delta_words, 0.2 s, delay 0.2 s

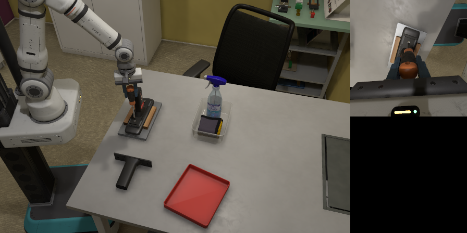R -204 969 1072, 0 100 0, -99 0 -13, 32. Base. Camera 1199, -1 72 69, 100 1 0

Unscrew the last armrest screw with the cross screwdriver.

R down 9 cw 17 close 10
